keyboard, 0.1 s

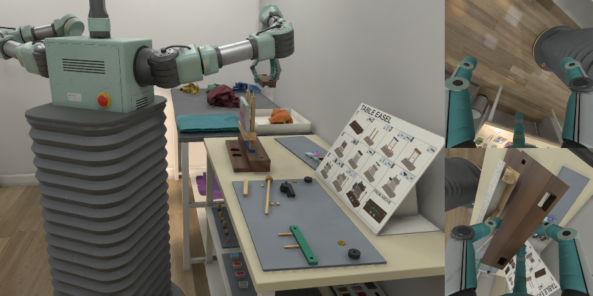R 185 240 1524, 0 100 0, 100 0 9, 54, tips 0 -41 147, 25 20 145, -25 20 145. L -608 290 1609, 0 100 -1, 94 0 -33, 142, tips 0 82 146, 72 -41 146, -72 -41 146. Base. Camera 571, 1 33 94, 100 -2 0

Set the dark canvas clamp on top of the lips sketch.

R> a9 f2 s1 x15
